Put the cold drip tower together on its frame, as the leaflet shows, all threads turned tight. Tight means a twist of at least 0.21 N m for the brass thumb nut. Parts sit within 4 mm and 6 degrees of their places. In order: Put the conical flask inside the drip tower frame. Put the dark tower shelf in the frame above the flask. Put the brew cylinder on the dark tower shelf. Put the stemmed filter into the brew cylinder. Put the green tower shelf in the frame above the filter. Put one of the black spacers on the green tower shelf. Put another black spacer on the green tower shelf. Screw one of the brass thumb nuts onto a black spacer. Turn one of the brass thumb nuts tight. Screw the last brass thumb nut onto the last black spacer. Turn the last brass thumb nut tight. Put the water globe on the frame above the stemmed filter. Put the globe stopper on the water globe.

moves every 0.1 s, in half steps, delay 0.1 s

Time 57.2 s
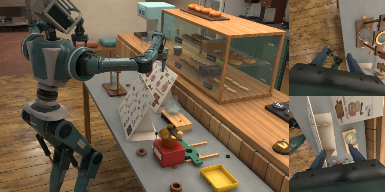C524 R527660695500600500596500527072e504624627 L399660792500600500600500492065e325616786

B493492446
B495494457
B496495469
B498497482
hold
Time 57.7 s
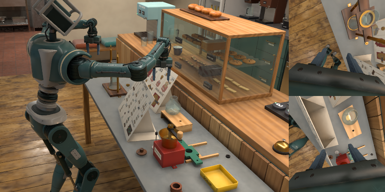C524 R531660669500600500599500513072e498624605 L417660784500600501598500478065e343616788

B502496496
B503491492
B505484485
B507478480
B509473476
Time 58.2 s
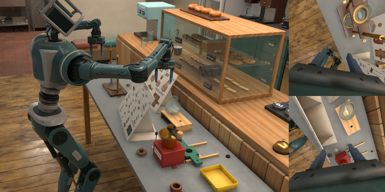C524 R536660660500600500600500509072e501624597 L427660779500600500597500474065e353616786

B510470472
B511467469
B512464467
B512462466
B512462465
